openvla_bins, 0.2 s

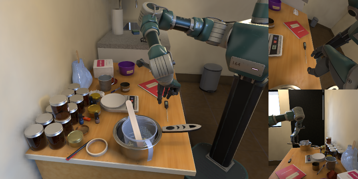R 129 39 781, -8 84 54, 61 -39 69, 42, tips 15 19 124, 24 75 125, 6 76 125, -10 40 66, -22 39 59. Camera 584, 1 -86 -51

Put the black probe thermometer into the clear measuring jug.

139 113 158 124 170 149 111 128 128 128 128 128 128 128 128 128 128 128 128 128 128 128
